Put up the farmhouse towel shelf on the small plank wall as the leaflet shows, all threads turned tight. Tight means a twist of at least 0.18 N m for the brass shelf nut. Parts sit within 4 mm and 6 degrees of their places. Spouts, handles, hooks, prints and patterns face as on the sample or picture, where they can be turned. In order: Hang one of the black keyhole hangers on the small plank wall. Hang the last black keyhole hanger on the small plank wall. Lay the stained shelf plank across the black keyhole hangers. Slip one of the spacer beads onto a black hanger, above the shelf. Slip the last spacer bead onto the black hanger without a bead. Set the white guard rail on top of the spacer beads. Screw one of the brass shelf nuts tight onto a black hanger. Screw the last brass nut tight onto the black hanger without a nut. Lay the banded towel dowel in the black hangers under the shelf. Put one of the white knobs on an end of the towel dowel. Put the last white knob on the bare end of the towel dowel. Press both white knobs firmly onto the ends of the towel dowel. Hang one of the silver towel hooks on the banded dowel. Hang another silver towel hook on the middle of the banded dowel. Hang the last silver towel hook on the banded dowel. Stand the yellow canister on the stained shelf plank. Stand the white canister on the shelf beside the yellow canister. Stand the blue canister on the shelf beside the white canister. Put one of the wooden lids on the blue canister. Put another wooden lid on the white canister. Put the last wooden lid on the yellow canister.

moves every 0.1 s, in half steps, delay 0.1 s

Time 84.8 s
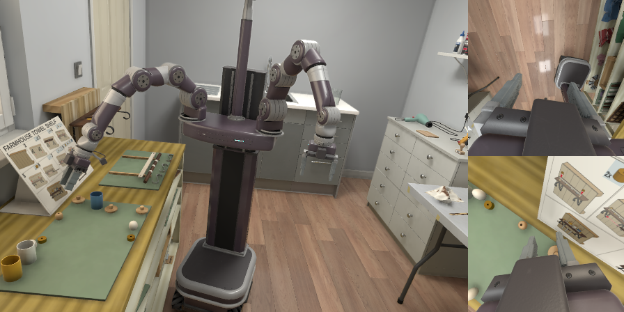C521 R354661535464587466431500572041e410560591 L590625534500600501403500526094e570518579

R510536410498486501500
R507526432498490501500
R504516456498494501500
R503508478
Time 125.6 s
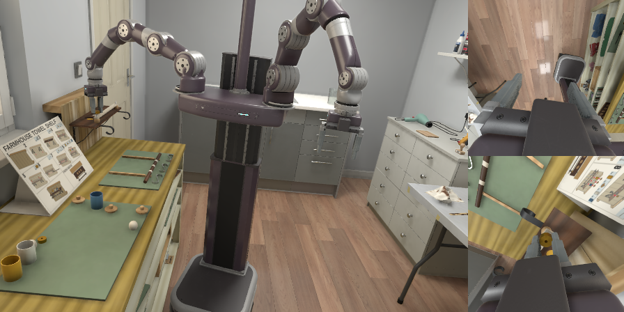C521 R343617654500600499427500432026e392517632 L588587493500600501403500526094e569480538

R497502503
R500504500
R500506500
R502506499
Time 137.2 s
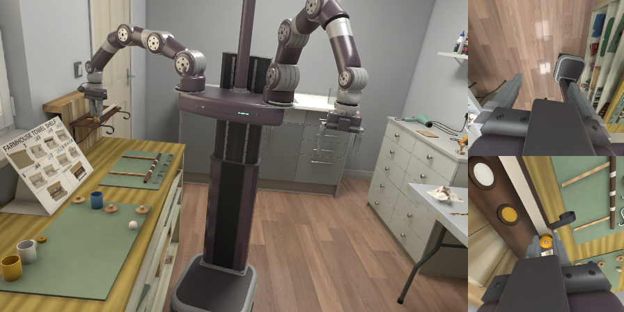C521 R342621655500600500596500471026e391521632 L588587493500600501403500526094e569480538

R502498499500604500500
R502496499499602498500
R502496499500604500500
R502496499502604499500
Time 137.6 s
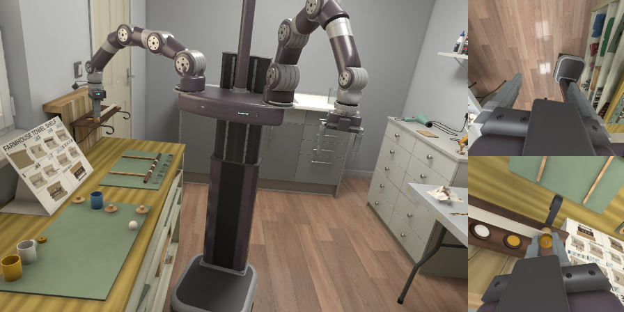C521 R342621655500600499547500412026e391522632 L588587493500600501403500526094e569480538

R502496499502602499500
R502496499500592500500
R502496499500556500500
R504496499500520500500
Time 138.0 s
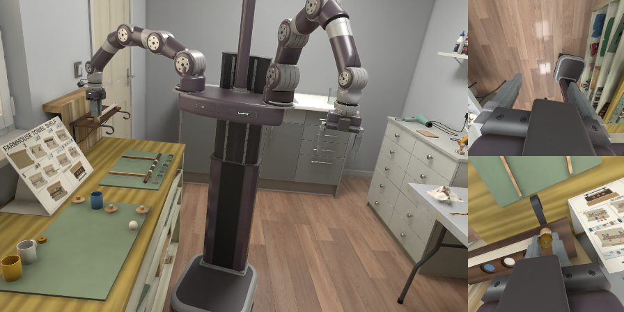C521 R342621655500600500478500402026e392521632 L588587493500600501403500526094e569480538

hold
hold
R502496499
R502496499500498500511
hold
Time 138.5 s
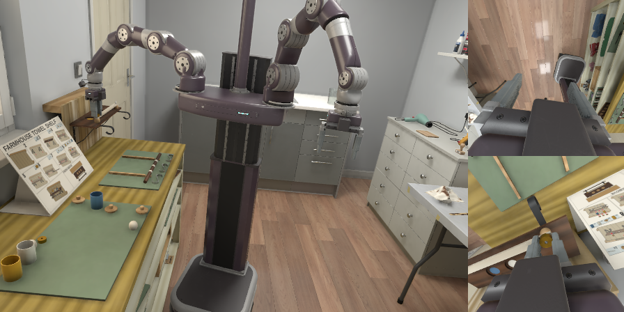C521 R342621655500600500474500403026e392521632 L588587493500600501403500526094e569480538

hold
hold
hold
R502498499500472500500
R502498499500428500500
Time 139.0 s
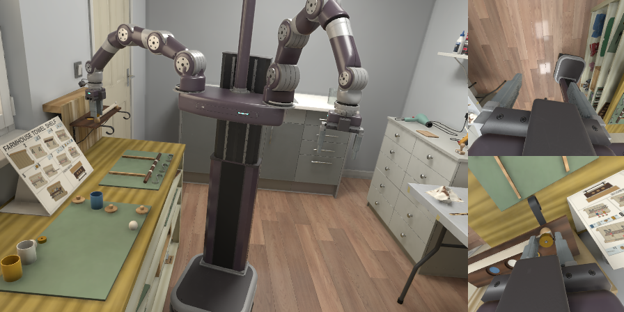C521 R342621655500600500475500403037e392521632 L588587493500600501403500526094e569480538

R502498499500400500500
R504498499500392500500
R504498499500392500500
R502498499500392500500
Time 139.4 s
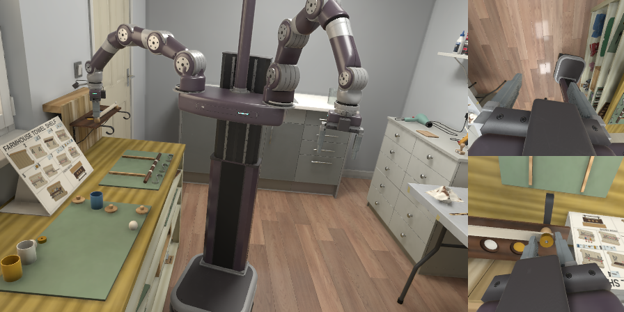C521 R342621655500600500540500408037e392521632 L588587493500600501403500526094e569480538

R502498499500392500500
R502498499500392500500
R502498499500392500500
R502498499498392501500
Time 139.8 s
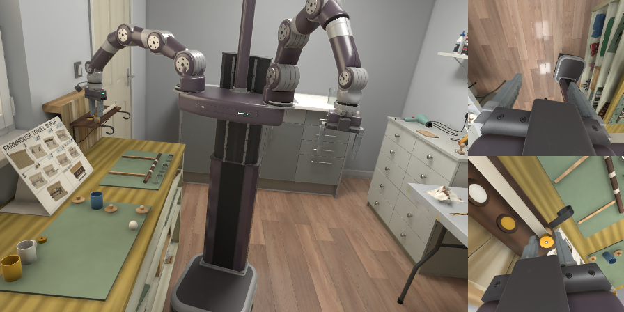C521 R342621655500600500594500467037e392521632 L588587493500600501403500526094e569480538

R502498499498392501500
R503498501500392500500
R502496499500392500500
R502496499500392500500
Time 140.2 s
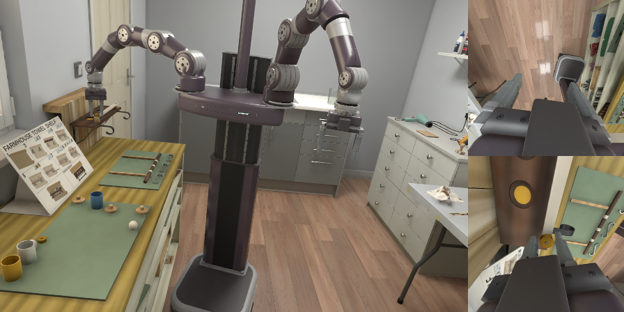C521 R342621655500600500588500547037e392522632 L588587493500600501403500526094e569480538

R502498499500394500500
R502498499500392500500
R502498499500392500500
R502498499500394500500
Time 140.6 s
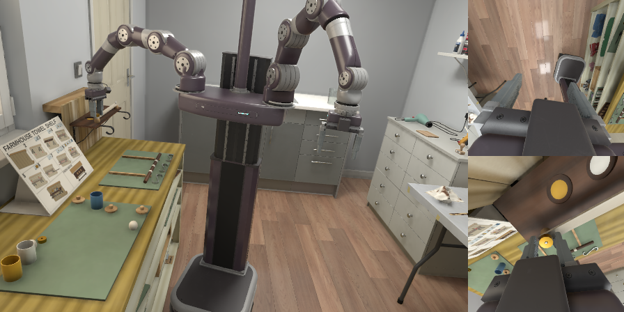C521 R342621655500600500525500597037e392522632 L588587493500600501403500526094e569480538

R502498499500392500500
R502498499500390500500
R502498499500390500500
R502498499500392500500
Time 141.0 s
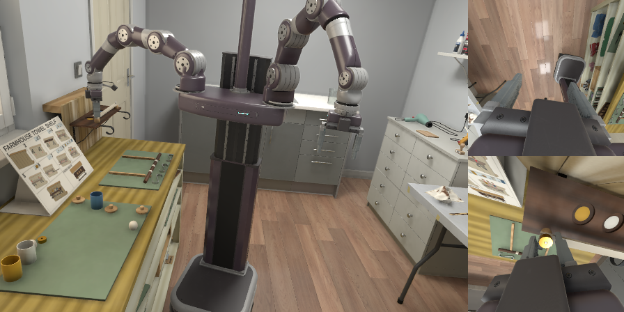C521 R342621655500600500446500584037e392522632 L588587493500600501403500526094e569480538

R502498499498394501500
R502498499498394501500
R502498499500392500500
R504496499501392502500
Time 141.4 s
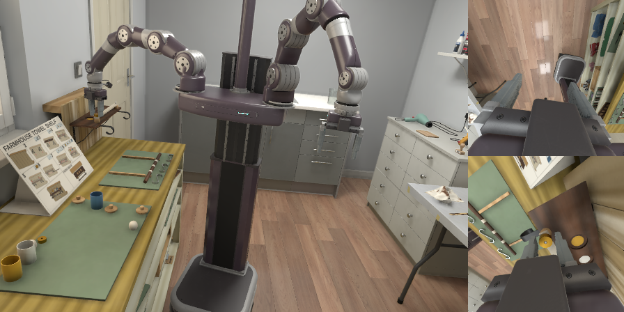C521 R342621655500600500402500518037e392522632 L588587493500600501403500526094e569480538

R504496499501392502500
R502498499500392500500
R502498499500412500500
R502498499500440500500
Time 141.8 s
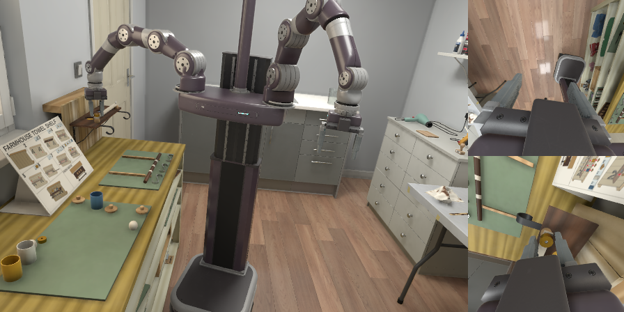C521 R342621655500600500420500440037e392522632 L588587493500600501403500526094e569480538

R502498499500468500500
R502498499500488500500
hold
hold
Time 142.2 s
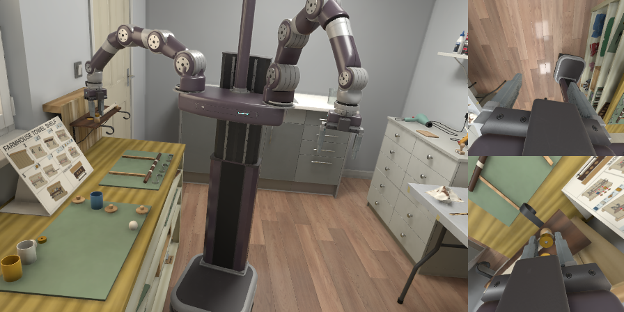C521 R342621655500600500441500419037e392522632 L588587493500600501403500526094e569480538

R502498499500500500482
hold
hold
hold
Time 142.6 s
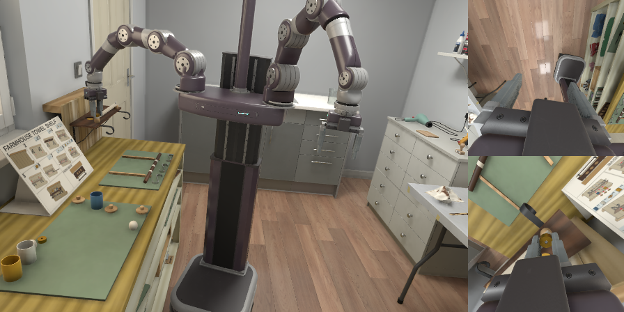C521 R342621655500600500441500419026e392522632 L588587493500600501403500526094e569480538

R502498499500510500500
R502498499500548500500
R502498499500586500500
R502498499500600500500
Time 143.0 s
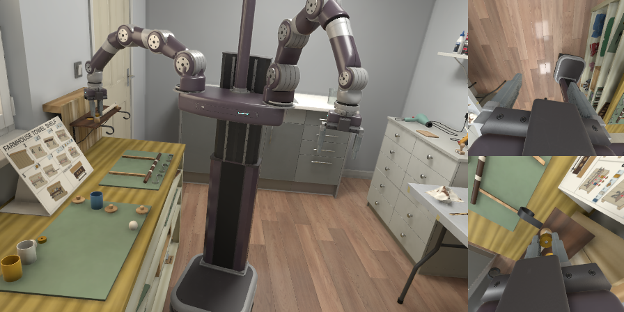C521 R342621655500600500423500436026e392522632 L588587493500600501403500526094e569480538

R502498499502602499500
R502498499502602499500
R502498499502604499500
R502498499500604500500
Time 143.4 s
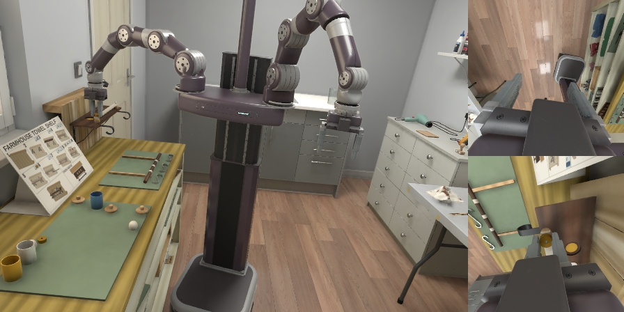C521 R342621655500600500400500509026e392522632 L588587493500600501403500526094e569480538

R502498499500604500500
R502498499500602500500
R502498499500602500500
R502496499499604498500
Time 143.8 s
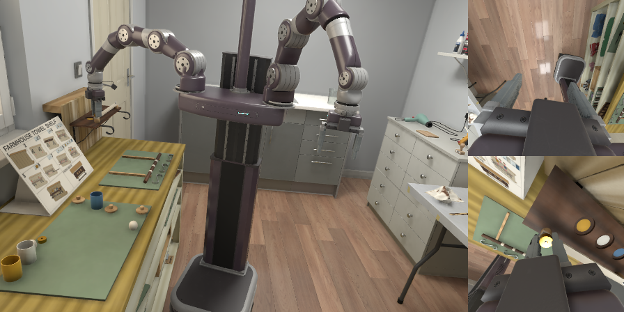C521 R342621655499600500436500577026e392522632 L588587493500600501403500526094e569480538

R502496499499604498500
R502498499500602500500
R502498499502602499500
R502496499502602499500
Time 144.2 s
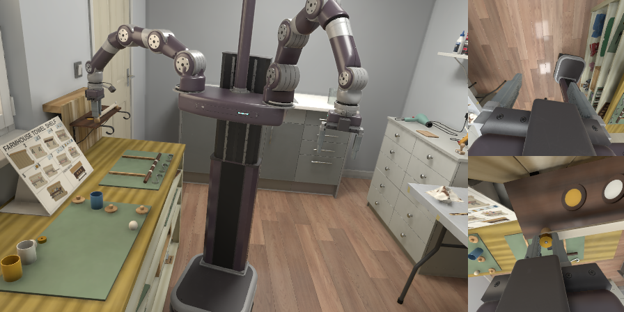C521 R342621655500600500509500600026e392522632 L588587493500600501403500526094e569480538

R500496500500604500500
R500496500500604500500
R503498501500604500500
R504498499502604499500
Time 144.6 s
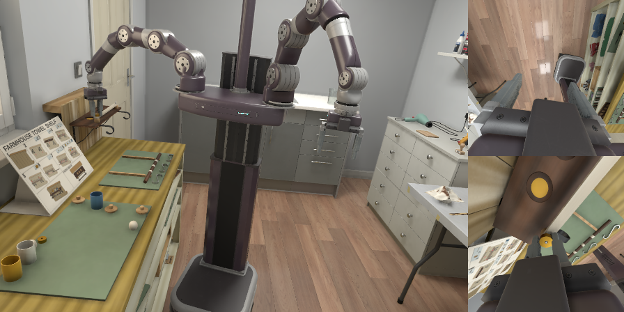C521 R342621655500600500577500564026e392522632 L588587493500600501403500526094e569480538

R502498499502604499500
R502496499500604500500
R502498499500604500500
R502498499499602498500
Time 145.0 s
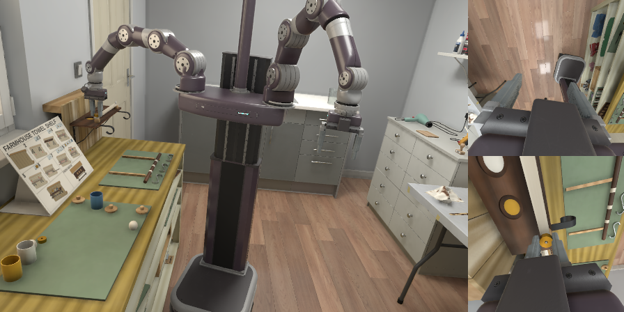C521 R342621655499600500599501490026e392522632 L588587493500600501403500526094e569480538

R502496499499602498500
R502496499502602499500
R502498499502604499500
R502496499500604500500
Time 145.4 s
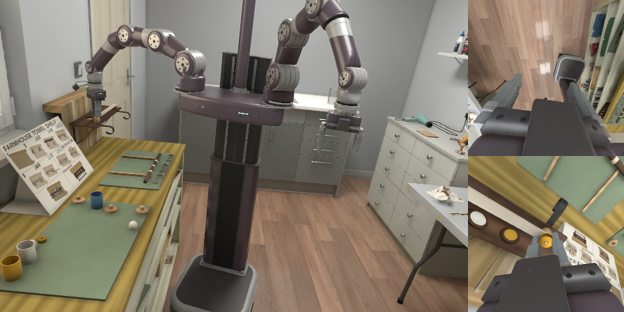C521 R342621655500600500564500423026e392522632 L588587493500600501403500526094e569480538

R502496499500604500500
R502498499500602500500
R504496499502592499500
R504496499502556499500
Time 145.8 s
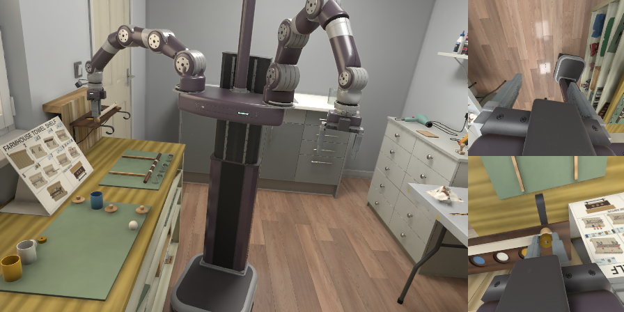C521 R342621655499600500491500400026e392522632 L588587493500600501403500526094e569480538

hold
hold
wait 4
R504494501
hold
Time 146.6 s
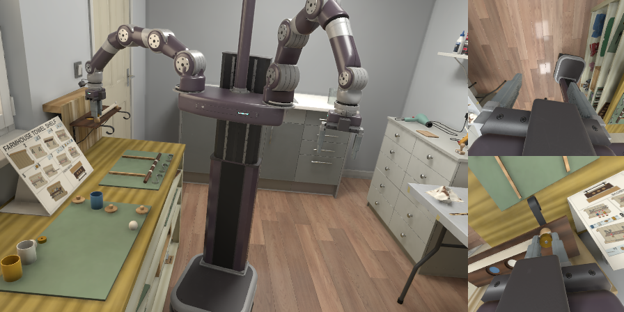C521 R342621655500600500475500403026e392522632 L588587493500600501403500526094e569480538

hold
R504496499499500498511
hold
hold
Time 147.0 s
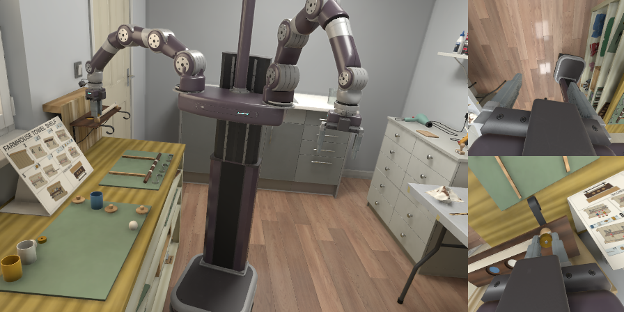C521 R342621655500600500476500403031e392522632 L588587493500600501403500526094e569480538

R502498499
hold
R502498499500472500500
R502498499500428500500
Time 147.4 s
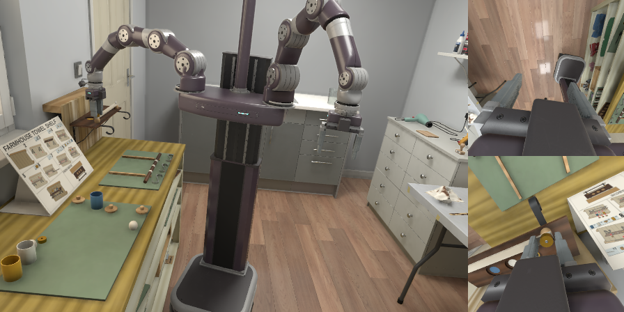C521 R342621655500600500476500403037e392522632 L588587493500600501403500526094e569480538

R502498499500400500500
R502498499500394500500
R502498499498392501500
R502498499498392501500
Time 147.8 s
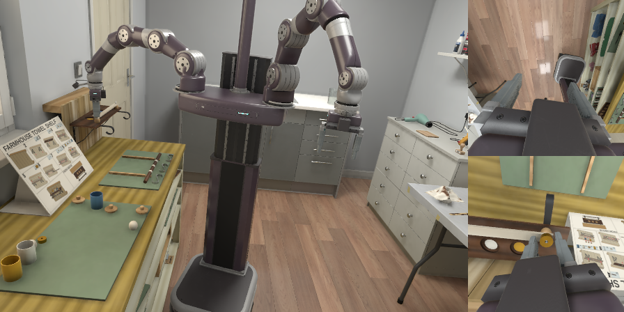C521 R342621655500600500540500408037e392522632 L588587493500600501403500526094e569480538

R502498499500394500500
R502498499500392500500
R502498499498392501500
R504498499498392501500
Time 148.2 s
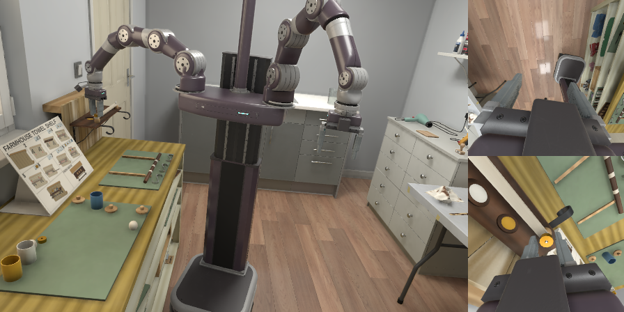C521 R342621655500600500594500467037e392522632 L588587493500600501403500526094e569480538

R504496499500392500500
R502496499500392500500
R502498499500392500500
R502498499500392500500
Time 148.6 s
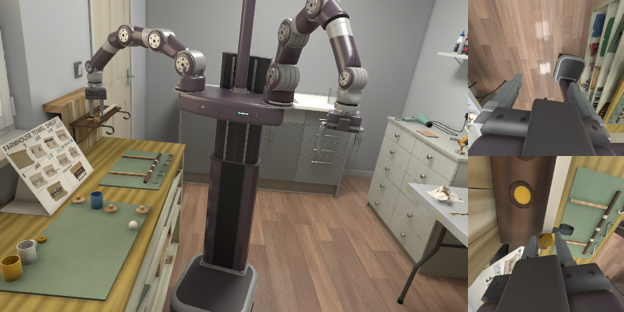C521 R342621655500600500588500547037e392522632 L588587493500600501403500526094e569480538

R502498499500392500500
R502498499500394500500
R502498499500392500500
R502498499500392500500
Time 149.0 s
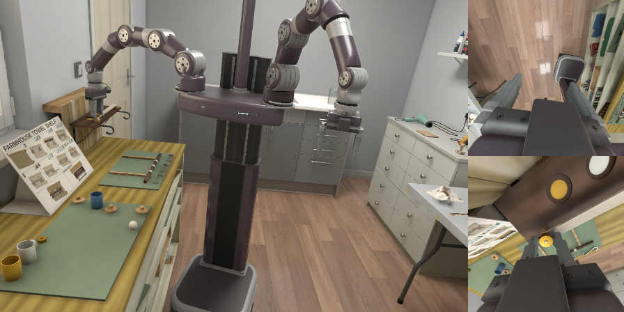C521 R342621655500600500526500597037e392522632 L588587493500600501403500526094e569480538

R502498499500394500500
R502498499500392500500
R502498499500392500500
R502498499500392500500
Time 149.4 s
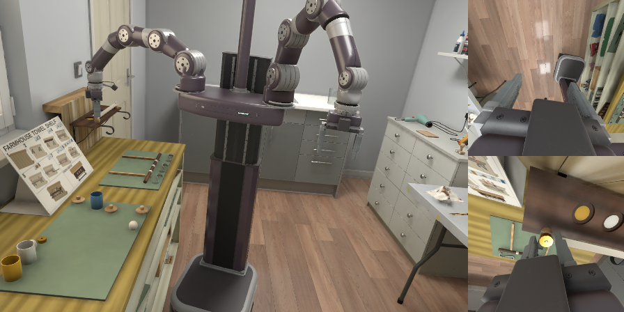C521 R342621655500600500447500585037e392522632 L588587493500600501403500526094e569480538

R502496499500392500500
R502496499500392500500
R502498499500392500500
R502498499498392501500
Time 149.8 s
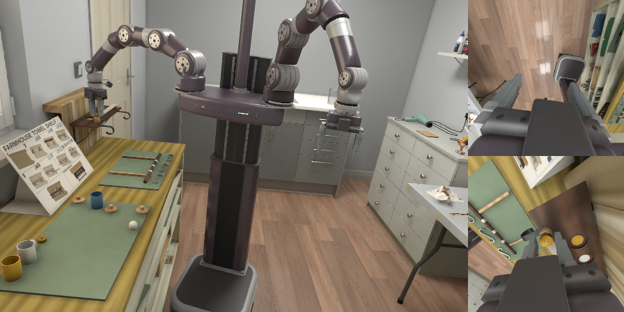C521 R342621655500600500402500518037e392522632 L588587493500600501403500526094e569480538

R502498499498392501500
R502498499500394500500
R502498499500412500500
R500498500500440500500
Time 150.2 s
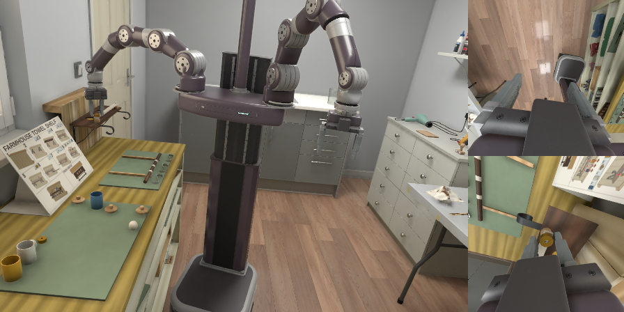C521 R342621655500600500420500441037e392522632 L588587493500600501403500526094e569480538

R500498500501468502500
R502498499501488502500
hold
hold
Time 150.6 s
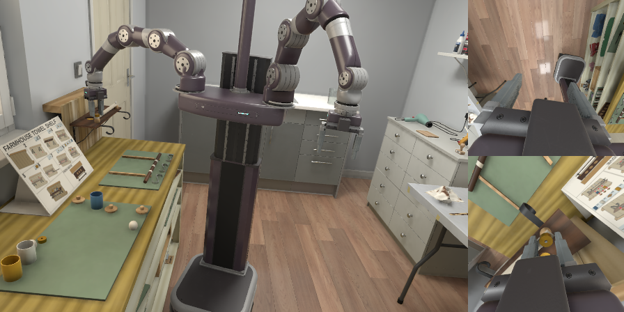C521 R342621655500600500441500419037e392522632 L588587493500600501403500526094e569480538

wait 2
R502500499
R500500500
hold
R502498499
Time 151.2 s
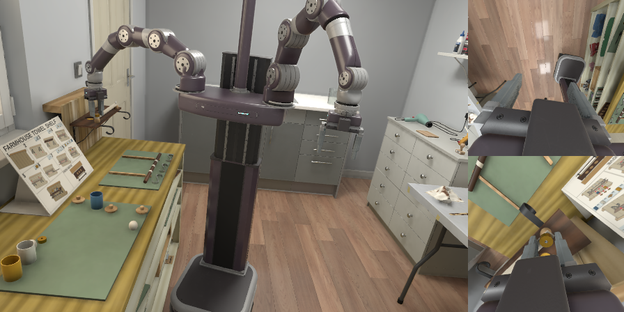C521 R342621655500600500441500420037e392522632 L588587493500600501403500526094e569480538

hold
hold
R502498499500500500483
hold
hold
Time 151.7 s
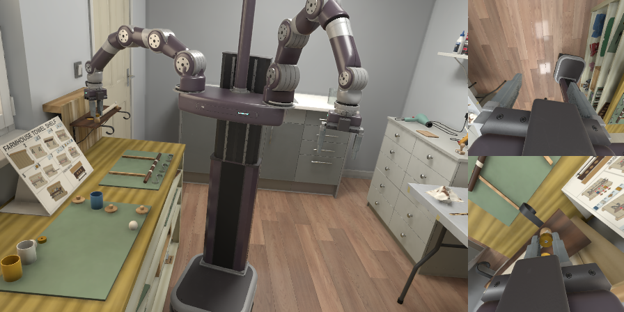C521 R342621655500600500441500420026e392523632 L588587493500600501403500526094e569480538

hold
R502498499500510500500
R502498499500548500493
R502498499500586500504
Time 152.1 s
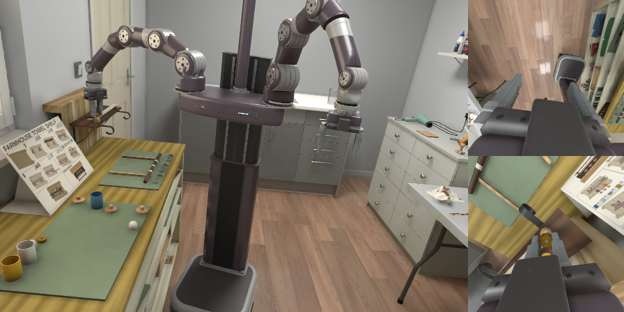C521 R342621655500600500434500425026e392523632 L588587493500600501403500526094e569480538

R502498499500600500500
R502498499500602500500
R502498499502604499500
R502498499501602497500
